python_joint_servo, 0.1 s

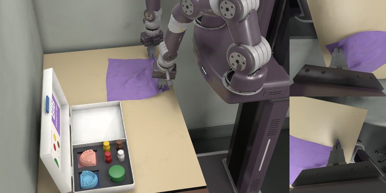R joints 42 26 60 94 -4 -1 -149, 259 -371 22, 1 -1 -100, -94 -34 -1, 2. L joints -57 26 72 64 63 7 -105, 255 -152 21, 4 -26 -96, 98 -16 9, 2. Torso joints 755. Base. Camera 530 1082 1088, -12 -73 -67, -99 16 0
right.servo_j([0.740, 0.454, 1.048, 1.642, -0.063, -0.020, -2.598])
right.gripper.move(0.002)
left.servo_j([-0.989, 0.447, 1.264, 1.125, 1.096, 0.124, -1.839])
left.gripper.move(0.002)
torso.move(0.755)
base.move(0.000, 0.000, 0.000)

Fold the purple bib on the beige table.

right.servo_j([0.740, 0.444, 1.058, 1.635, -0.065, -0.012, -2.596])
right.gripper.move(0.000)
left.servo_j([-0.988, 0.451, 1.247, 1.141, 1.122, 0.124, -1.867])
left.gripper.move(0.000)
